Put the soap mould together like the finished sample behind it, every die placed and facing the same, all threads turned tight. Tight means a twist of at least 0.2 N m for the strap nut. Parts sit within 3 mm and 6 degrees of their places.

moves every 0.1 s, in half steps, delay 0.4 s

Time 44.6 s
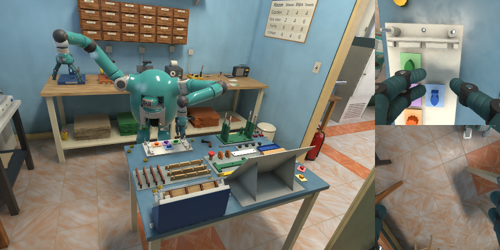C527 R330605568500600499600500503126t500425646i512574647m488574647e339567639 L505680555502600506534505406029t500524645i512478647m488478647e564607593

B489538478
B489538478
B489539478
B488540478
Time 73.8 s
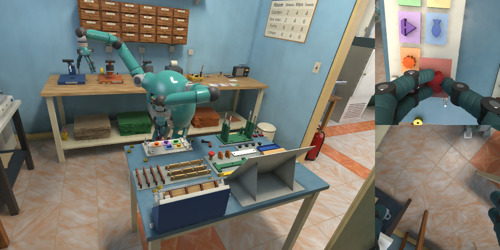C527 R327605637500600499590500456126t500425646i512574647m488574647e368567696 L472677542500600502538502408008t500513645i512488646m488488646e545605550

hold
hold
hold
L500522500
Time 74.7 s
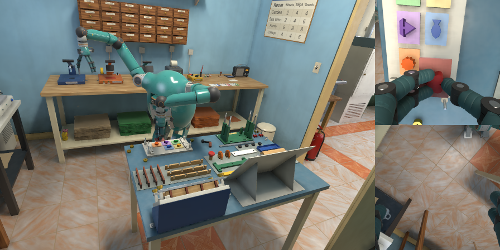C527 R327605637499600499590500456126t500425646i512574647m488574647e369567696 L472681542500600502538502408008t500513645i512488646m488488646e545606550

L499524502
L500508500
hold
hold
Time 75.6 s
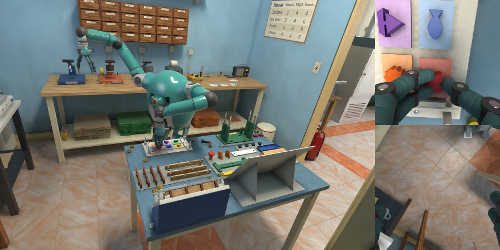C527 R327605637499600499590500456126t500425646i512574647m488574647e369567696 L471695542500600502538502407008t500513645i512488646m488488646e542614548

L500508500
L500504500
hold
hold
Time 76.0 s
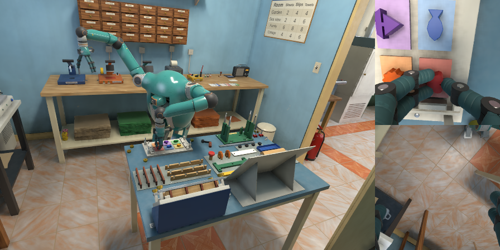C527 R327605637499600499590500456126t500425646i512574647m488574647e369567696 L472697542500600503537502407008t500513645i512488646m488488646e542614548

L500500500
L500498500500498500500
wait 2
L500502500
L500504500
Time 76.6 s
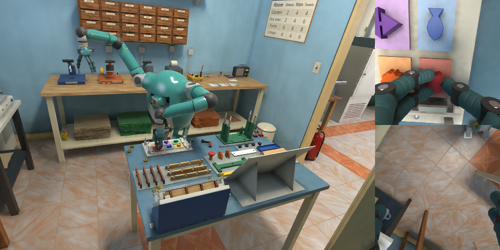C527 R327605637499600499590500456126t500425646i512574647m488574647e369567696 L471697542500600503537503407008t500513645i512488646m488488646e542615548

hold
hold
L500500503
L500498503500502500500
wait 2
L498502499
L498504499
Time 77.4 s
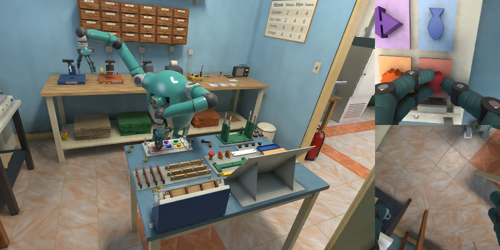C527 R327605637499600499590500456126t500425646i512574647m488574647e369567696 L471697542500600502538502407008t500513645i512488646m488488646e542615548

L500504500
hold
hold
L500502500
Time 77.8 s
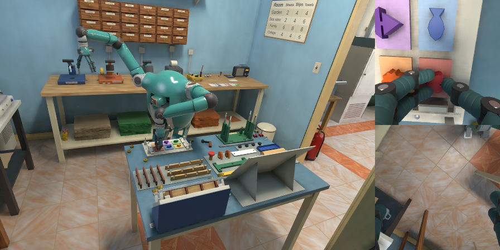C527 R327605637499600499590500456126t500425646i512574647m488574647e369567696 L471698542499600502537502407008t500513645i512488646m488488646e542615548

Lt500492497i500507497m500507498
L500500500t500497499i500503499m500502499
Lt500501500i500499500m500499500
Lt500502500i500498500m500498500
Lt500502500i500498500m500498500
hold
Lt500503500i500497500m500497500
L500496500t500507500i500492500m500492500
L500488500m500493500
L500470500e502480504
L501456506t500503500i500497500m500497500e505474506
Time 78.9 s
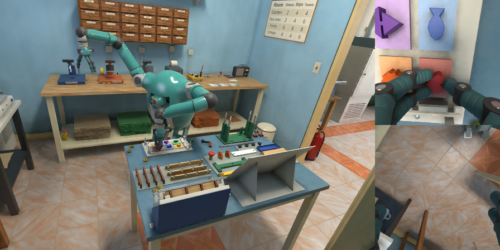C527 R327605637499600499590500456126t500425646i512574647m488574647e369567696 L471698542500600502537502407014t500516645i512485646m488485646e542615548

L503450530500508500500i500498500e511474508
L506454559500518500500e513474510
L506472589500526500500e508482506
L508490603500530500500e500488503
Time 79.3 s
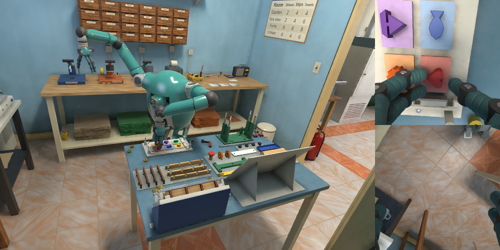C527 R327605637499600499590500456126t500425646i512574647m488574647e369567696 L471693543500600502537502407027t500523645i512478646m488478646e542613548

L509500589500524500500
L504498558499516502500
L503502530500510500500
hold
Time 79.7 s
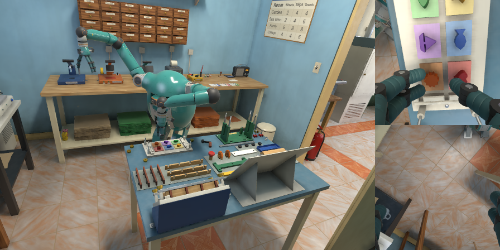C527 R327605637499600500590500456126t500425646i512574647m488574647e369567696 L473685558500600502522502403030t500524645i512477646m488477646e544608550

hold
hold
B500501505
B500502519
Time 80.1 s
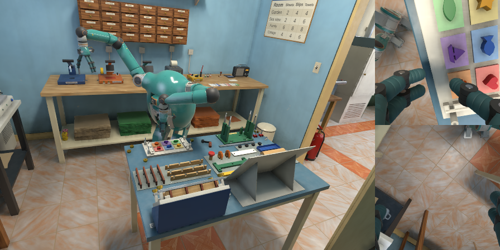C527 R327605637499600499590500456126t500425646i512574647m488574647e369567696 L474685569499600501511501401030t500524645i512477646m488477646e543607550

B501504536
L501502498 B501505550
B501506555
B500506552
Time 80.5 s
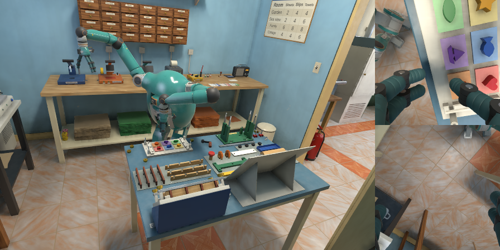C527 R328605635499600499590500457126t500425646i512574647m488574647e369567696 L475685568500600501513501401030t500524645i512477646m488477646e544607550

B500504539
B500502521
hold
hold
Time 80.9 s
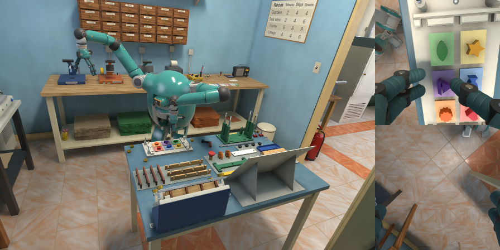C527 R336605612500600500596500471126t500425646i512574647m488574647e367567679 L492685568499600501527501404030t500524645i512477646m488477646e561607559

hold
hold
hold
hold
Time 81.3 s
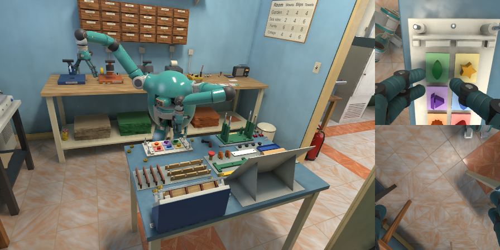C527 R340605604499600499597500476126t500425646i512574647m488574647e368567670 L498685568499600501533501406030t500524645i512477646m488477646e571607566

L497498500
L497496500
hold
hold
hold
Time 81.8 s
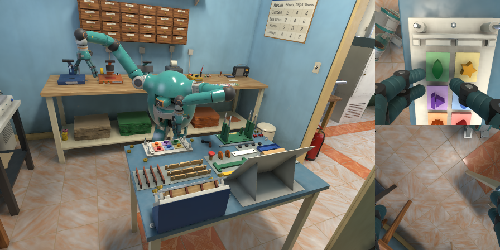C527 R340605604500600499597500476126t500425646i512574647m488574647e368567671 L498685568499600501533501405030t500524645i512477646m488477646e570607565

L502522499502496499500
L502542499502494499500
L502548499500496500500
L502544499500496500500t500496500i500504500m500504500
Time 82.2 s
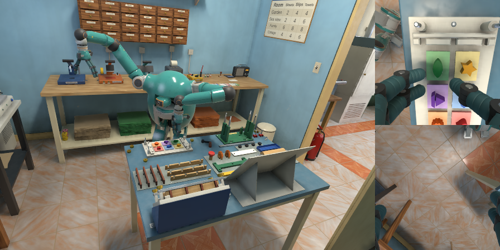C527 R340605604500600499597500476126t500425646i512574647m488574647e368567671 L498685568499600501533501405030t500524645i512477646m488477646e570607565

L502536499t500495500i500505500m500505500
L499524498
L500512500t500495500i500505500m500505500
Lt500495500i500505500m500505500
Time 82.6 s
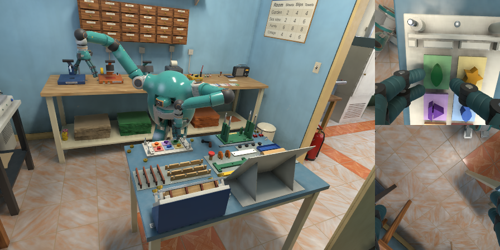C527 R340605604500600499597500476126t500425646i512574647m488574647e368567671 L498694568500600502536502407029t500523645i512477646m488478646e569612563

Li500505500m500505500
Lt500495500i500505500m500505500
Lt500501500i500505500m500501500
Lt500499500i500501500
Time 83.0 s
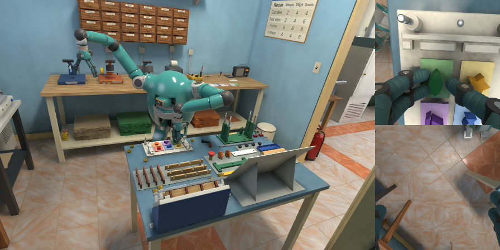C527 R340605604500600499597500476126t500425646i512574647m488574647e368567671 L498697568500600502537502407018t500518645i512482647m488483646e568614563

Lt500495498i500503498m500504498
Lt500489496i500506497m500508497
hold
hold
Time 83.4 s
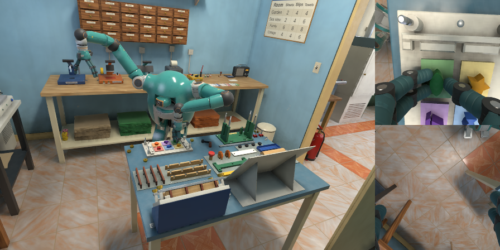C527 R340605604500600499597500476126t500425646i512574647m488574647e368567671 L498697568500600502537502407014t500517646i512487647m488485647e568614563

L498500501
L498498501500502500500
hold
L500500500
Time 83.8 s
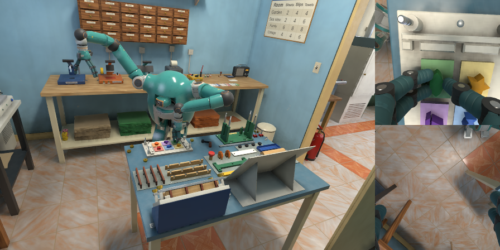C527 R340605604500600499597500476126t500425646i512574647m488574647e368567671 L498697568500600502537502407011t500514645i512487646m488486646e568614563

L500502500
L500504500
L500504500
hold
Lt500490496i500507497m500508497
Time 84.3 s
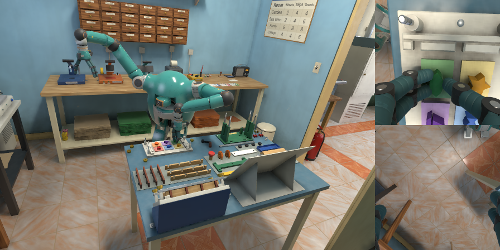C527 R340605604500600499597500476126t500425646i512574647m488574647e368567671 L498697568500600502536502407011t500514645i512487646m488486646e568614563

Lt500489495i500508497m500509497
Lt500488495i500509497m500510497
hold
L500500500t500491497i500507498m500508498
Lt500497499i500502499m500502499
Lt500501500i500499500m500499500
Lt500502500i500498500m500498500
Li500498500m500498500
hold
Lt500503500i500497500m500497500
L500496500t500507500i500493500m500493500
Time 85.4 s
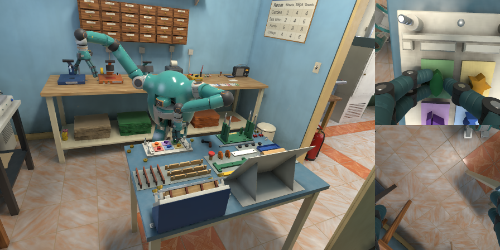C527 R340605604500600499597500476126t500425646i512574647m488574647e368567671 L498698568500600502536502407015t500516645i512485646m488484647e568614563

L500488500t500507500i500493500
L500470500
L500456497t500499500i500500501m500501500e508472509
L507448481t500494499i500504499m500505499e516464515
L517452459t500497500i500503500m500503500
L526472438500498500500t500497499i500503499m500503499
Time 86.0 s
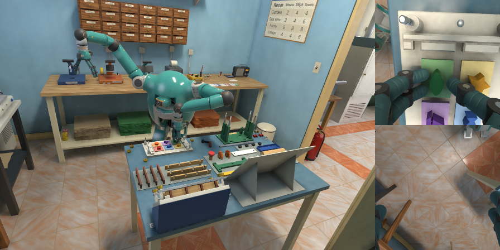C527 R340605604500600499597500476126t500425646i512574647m488574647e368567671 L498696568500600502536502407027t500523645i512479646m488478647e569613563

L530492424t500493498i500506499m500506499
L533500419t500498500i500501500m500501500
L533500419497500500500t500495499i500503499m500503499
L533498419t500504502i500498501m500498501
